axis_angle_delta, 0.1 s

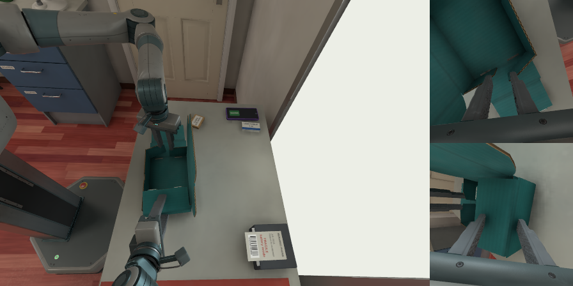R 558 -116 89, 2 77 -64, 7 -63 -77, 61. L 536 125 78, 2 -1 -100, -97 25 -2, 34. Base. Camera 667 -285 713, 7 55 -83, 100 -2 8

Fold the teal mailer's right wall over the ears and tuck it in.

right position: -0.1 0.3 -0.2; rotation: -0.87 -0.40 -0.27 1.8; gripper: 6.1
left position: -0.2 0.0 -0.8; rotation: -0.04 0.85 0.53 0.4; gripper: 3.6
base: 0.0 0.0 0.0
